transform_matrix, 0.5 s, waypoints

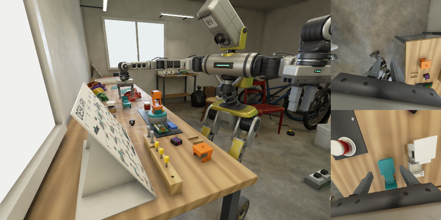R 450 -538 98, 0 1 -100, 95 -31 0, 75. L 329 390 213, -1 0 -100, 79 -61 -1, 26. Base. Camera 916 471 352, -60 -73 -32, -77 64 -1
right matrix: 0.306 0.952 0.002 0.450 0.952 -0.306 0.007 -0.538 0.008 0.000 -1.000 0.098; gripper: 0.075
left matrix: 0.615 0.789 -0.009 0.329 0.789 -0.615 -0.002 0.390 -0.007 -0.006 -1.000 0.213; gripper: 0.026
base: 0.000 0.000 0.000

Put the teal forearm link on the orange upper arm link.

right matrix: 0.305 0.952 0.006 0.449 0.952 -0.305 0.003 -0.543 0.005 0.005 -1.000 0.036
